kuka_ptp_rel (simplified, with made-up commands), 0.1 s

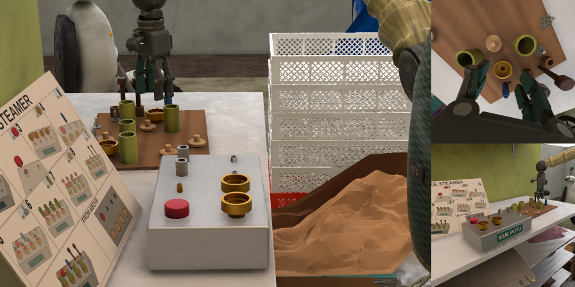R joints 167 56 2 105 -60 -71 -16, 622 -566 93, -1 0 -100, 51 -86 0, 63. Torso joints 466. Camera 732 1112 581, -14 -92 -35, -99 16 -2

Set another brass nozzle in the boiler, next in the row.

PTP_REL {A1 -0.22, A2 -0.04, A3 0.05, A4 0.04, A5 -0.03, A6 0.19, A7 0.08}
